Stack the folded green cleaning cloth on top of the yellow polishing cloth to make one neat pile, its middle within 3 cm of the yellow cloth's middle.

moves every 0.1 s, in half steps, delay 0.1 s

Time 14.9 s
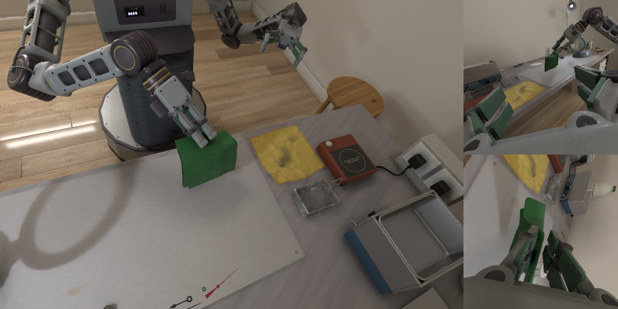C554 R504631355568560458531424442020e383648405 L557634450470506405405486528112e527695566

R602494522498502498500
R600494520
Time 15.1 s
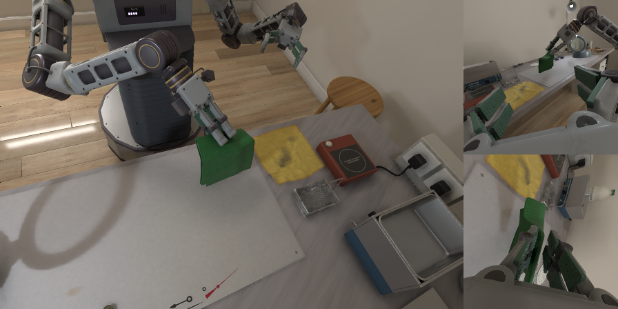C554 R516631358568560457530424442020e393646406 L557634450470506405405486528112e527695566

R600496522499502496500
R600496522
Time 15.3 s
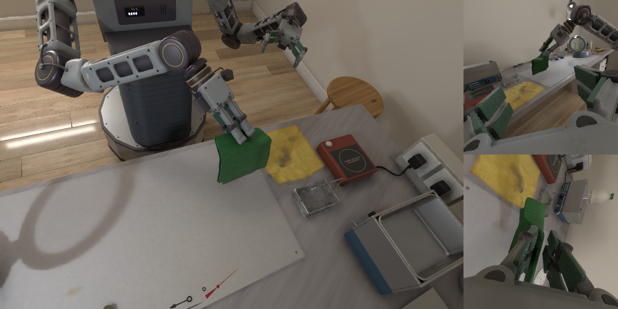C554 R524630359568560457530424442020e397644407 L557634450470506405405486528112e527695566

R600496520e589474530
R600498518498500498500e592468536
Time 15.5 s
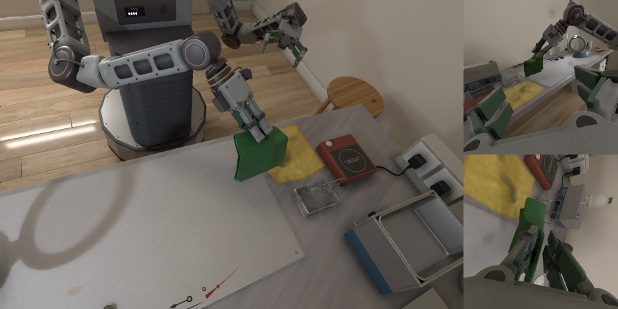C554 R536630362568559456529424442020e406640409 L557634450470506405405486528112e527695566

R598502519
R593506517e576444536
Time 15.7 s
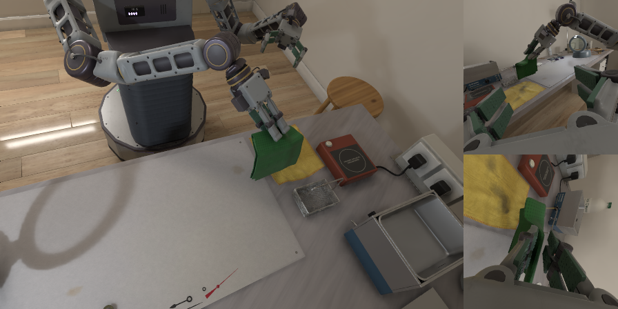C554 R550631364568559456530424443020e421634415 L557634450470506405405486528112e527695566

R581508515e565436533
R566506511e560446538
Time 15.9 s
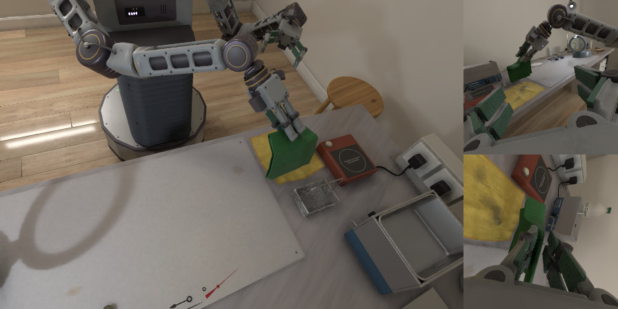C554 R558632366567559456529423443020e425631417 L557634450470506405405486528112e527695566

R558506510e559454546
R548506509e558458551 Le504498497
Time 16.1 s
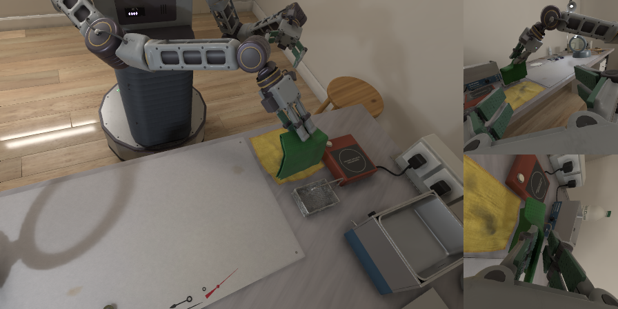C554 R566633367568559456529423443020e434622424 L557634450470506405405486528112e527696566

R535502507
R515502504
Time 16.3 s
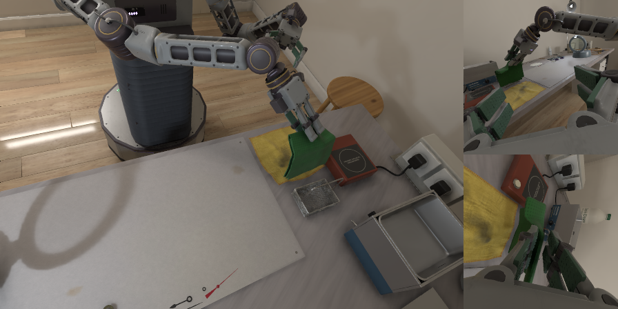C554 R571633368568559456529423443020e439618429 L557634450470506405405486529112e527695566

hold
hold
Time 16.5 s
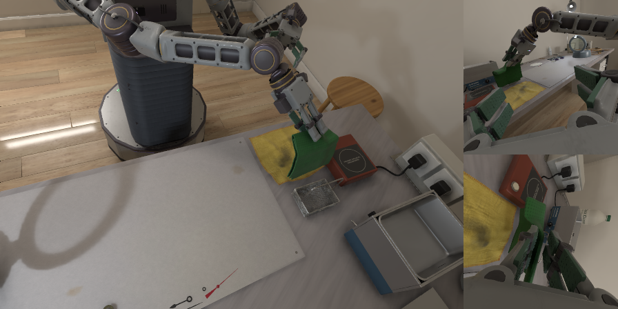C554 R572633368568559456529423443020e440618430 L557634450470506405405486529112e527695566

hold
hold
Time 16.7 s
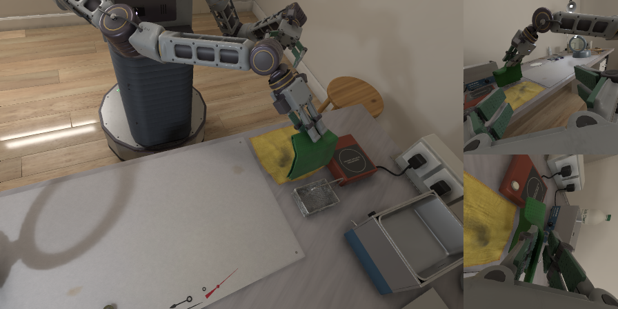C554 R571634368568559456529423443020e439618429 L557634450470506405405486529112e527695566

hold
R494498503
R492498503
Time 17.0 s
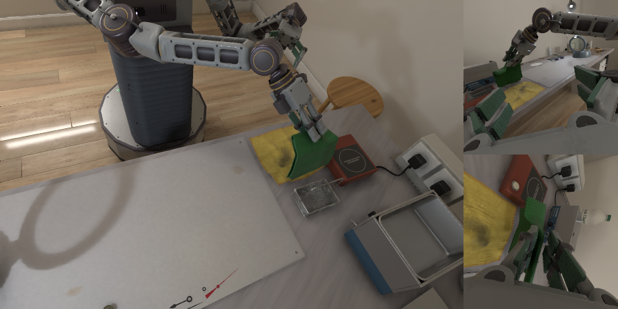C554 R572634368568559456529423443020e439618429 L557634450470506405405486529112e527695566

R494496503
hold
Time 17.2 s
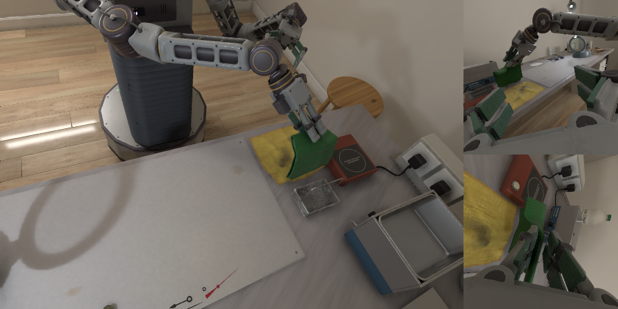C554 R571634368568558456529423443020e439619429 L557634450470506405405486529112e527695566

hold
R496508501
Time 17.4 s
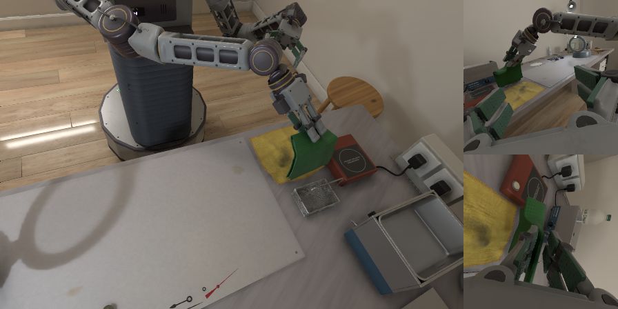C554 R571634368568559456529423443020e439619429 L557634450470506405405486529112e527695566

R494526499
R489530508
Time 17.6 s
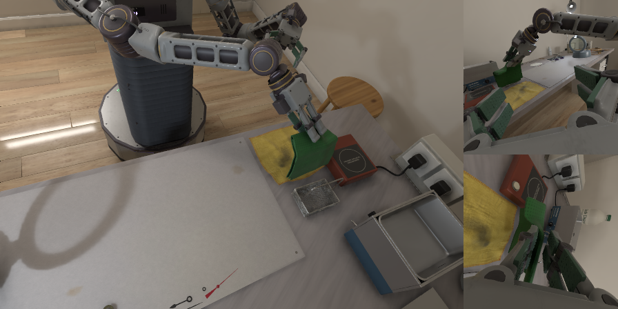C554 R571636368568559456529423443020e438620428 L557634450470506405405486529112e527695566

R483522523
R477516540
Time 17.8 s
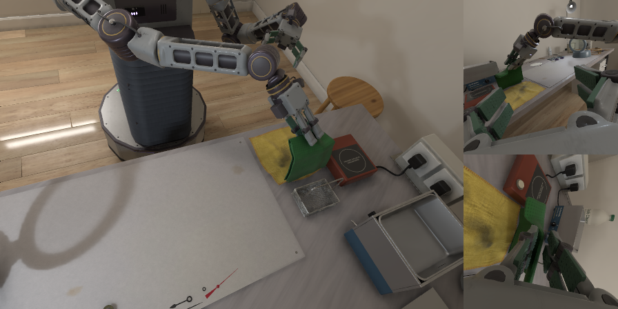C554 R571639369568558456529423443020e437622427 L557634450470506405405486529112e527695566

R473516550
R471522553
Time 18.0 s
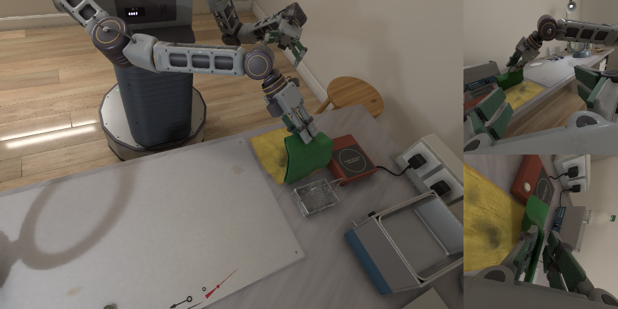C554 R568641373568558456529423443020e433626423 L557634450470506405405486529112e527695566

R473530550
R478538543502500502500
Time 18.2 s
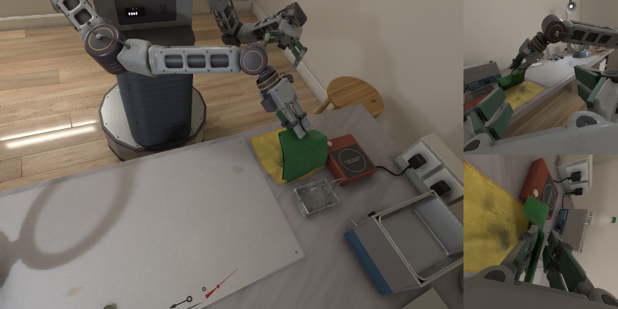C554 R566643378568558455528423443020e428629420 L557634450470506405405486529112e527695566

R481542537
R482544531
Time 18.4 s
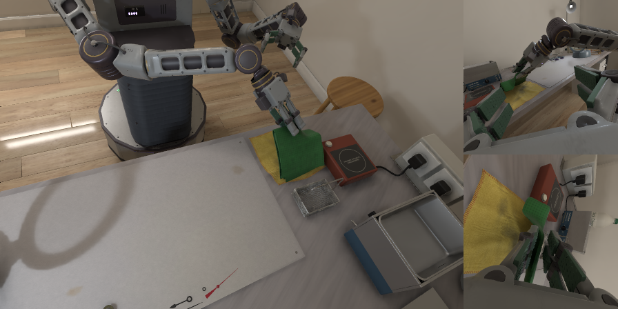C554 R563647383568558456529423443020e425633418 L557634450470506405405486529112e527695566

R485542524
R488540518
